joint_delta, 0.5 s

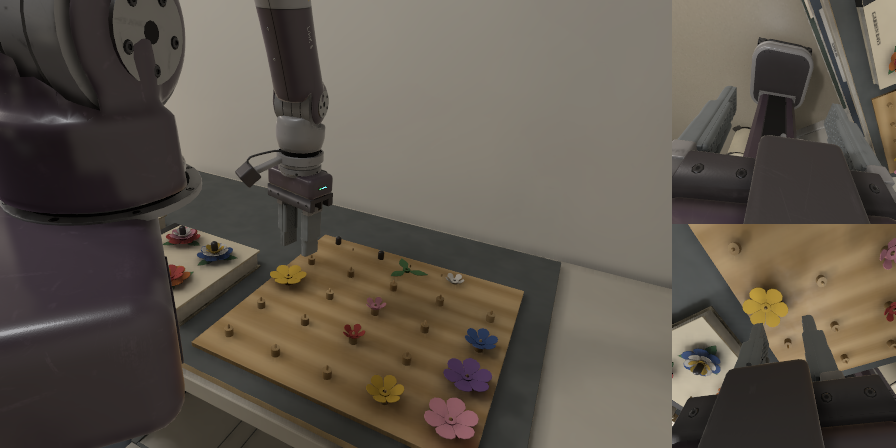R joints 41 22 64 70 1 24 22, 333 -426 113, 0 1 -100, -90 -43 0, 38. L joints -29 23 4 123 0 29 29, 349 29 276, 0 0 -100, 0 -100 0, 94. Torso joints 844. Base. Camera -285 -218 469, 82 -36 -44, -39 -92 4

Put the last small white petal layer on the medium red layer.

R648627410359490602310500 L501500491503499507500500 T496 B500500500
